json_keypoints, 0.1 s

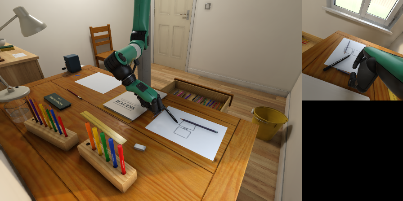R 609 -26 148, -17 18 -97, 73 68 0, 5, tips 24 40 133, 26 76 135, 8 54 92. Camera 1203 -103 580, -84 10 -53, 12 99 0
{"arm": {"points": [629.1, -47.3, 264.0, 600.0, -34.2, 147.7, 618.5, -17.1, 147.7], "thumb": [24.0, 39.8, 132.7], "index": [26.4, 76.4, 134.7], "middle": [8.2, 54.2, 92.2]}}

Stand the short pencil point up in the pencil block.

{"arm": {"points": [624.5, -40.0, 246.8, 595.4, -27.2, 130.5, 613.3, -10.1, 130.5], "thumb": [24.0, 39.7, 133.8], "index": [26.4, 76.7, 135.7], "middle": [8.4, 54.2, 93.3]}}
